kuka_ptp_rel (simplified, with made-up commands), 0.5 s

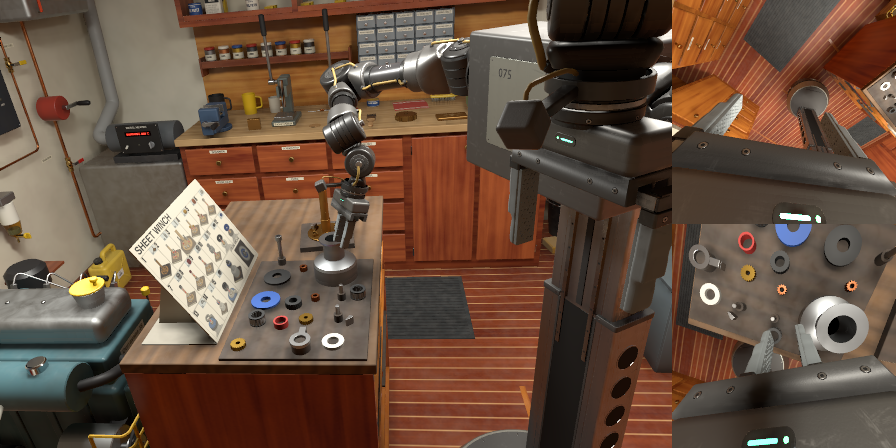R joints 70 68 -100 136 -63 -43 -33, 366 -365 161, 33 1 -94, 4 -100 0, 32. L joints -23 143 28 100 -73 45 131, 467 429 542, 0 0 -100, 0 -100 0, 110. Torso joints 934. Base. Camera 772 694 771, -31 -84 -44, -92 39 -9

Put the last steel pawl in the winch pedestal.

R: PTP_REL {A1 -24.61, A2 -5.50, A3 7.57, A4 -9.78, A5 46.68, A6 -1.46, A7 -64.66}
L: PTP_REL {A1 -0.06, A2 -0.03, A3 -0.02, A4 -0.02, A5 0.03, A6 -0.04, A7 -0.01}
